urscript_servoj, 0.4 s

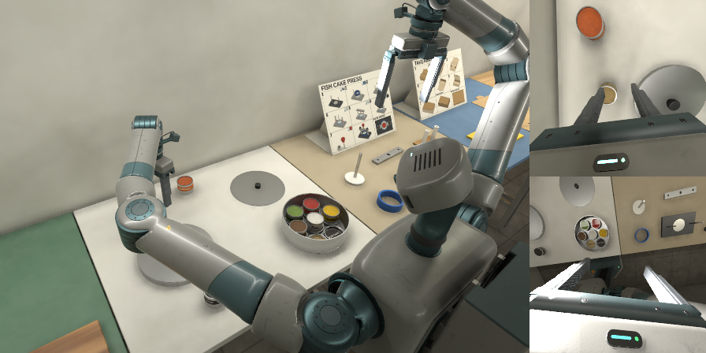R joints 163 46 -108 101 147 -115 81, 337 -277 474, 0 0 -100, -34 -94 0, 128. L joints 96 27 -88 59 92 -98 -41, 766 252 86, -1 0 -100, -96 -29 1, 63. Torso joints 604. Camera -117 567 882, 60 -51 -61, -62 -78 5
servoj([2.8462, 0.7949, -1.8781, 1.7572, 2.5727, -2.0125, 1.4075]) # right
rq_move(0) # right
servoj([1.6788, 0.4672, -1.5283, 1.0249, 1.6119, -1.7027, -0.7132]) # left
rq_move(130) # left
set_torso([0.604])

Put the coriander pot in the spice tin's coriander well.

servoj([2.8472, 0.7937, -1.8776, 1.7540, 2.5741, -2.0149, 1.4069]) # right
servoj([1.6734, 0.4436, -1.5412, 0.8674, 1.5946, -1.6819, -0.7952]) # left
set_torso([0.603])
